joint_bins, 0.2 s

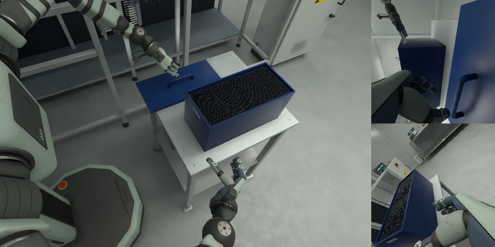R joints 114 74 31 105 -14 -16 10, 522 -249 602, 18 98 -9, 87 -20 -45, 81, tips 13 -10 103, 18 89 104, 3 90 105, -11 90 102. L joints 107 45 28 88 -18 -15 -134, 594 219 502, 64 -8 -76, 0 99 -10, 21, tips 12 -16 105, 13 -62 105, 5 -37 62, -8 -34 56. Torso joints 609. Camera 296 -414 1172, 27 47 -84, 89 -46 3

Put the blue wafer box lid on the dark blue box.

128 128 128 128 128 128 128 255 128 128 128 128 128 128 128 128 128 128 128 128 110 119 134 107 120 124 132 67 128 128 128 128 128 128 128 128 128 128 128 128 128
